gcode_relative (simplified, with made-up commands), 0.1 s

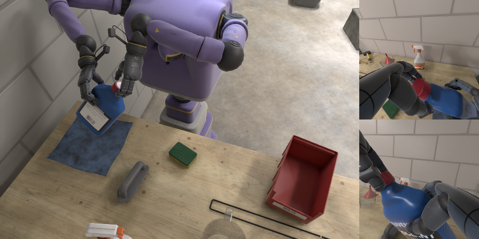R 551 -63 313, 25 62 -74, 95 1 32, 53, tips 16 5 106, 26 74 106, 7 74 106. L 524 14 374, 29 -49 -82, -75 -65 12, 56, tips 17 -5 106, 26 -76 107, 7 -76 107. Camera 982 459 980, -54 -27 -80, -41 91 -3

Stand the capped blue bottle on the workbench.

T1 G91 G1 X-3.4 Y3.8 Z-5.0 A3.2 B1.8 C0.5 S38.1
T2 G91 G1 X0.1 Y0.0 Z-0.3 A3.3 B1.7 C0.0 S47.6
T2 M100 (thumb) 0.0 -1.0 0.0
T2 M100 (index) 0.0 1.0 0.0
T2 M100 (middle) 0.0 1.0 0.0
